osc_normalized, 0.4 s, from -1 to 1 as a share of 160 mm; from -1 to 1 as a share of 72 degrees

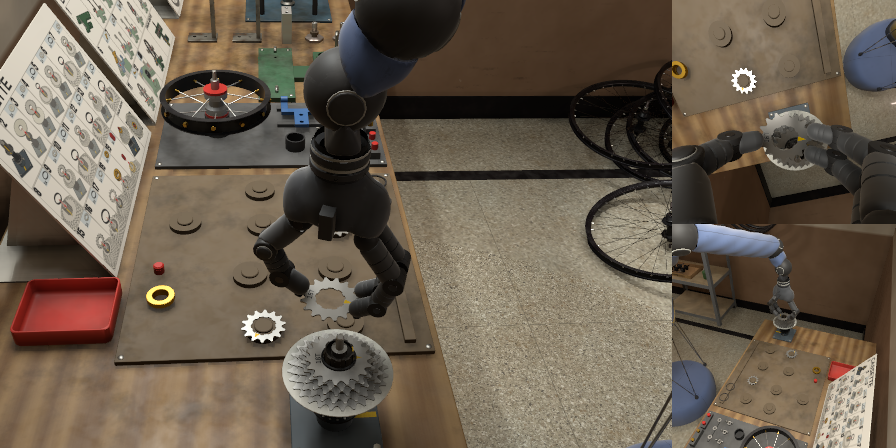R 710 -488 164, 0 -2 -100, -52 85 -2, 50, tips 0 -36 163, 15 36 165, -15 36 165. Base. Camera 1137 -88 728, -58 -53 -62, -70 71 4

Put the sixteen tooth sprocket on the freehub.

[0.129, 0.229, -0.112, -0.001, -0.001, 0.217, 0.54, 0.000, 0.000, 0.000, 0.000, 0.000, 0.000, 0.000, 0.000, 0.000, 0.000, 0.000, 0.000]
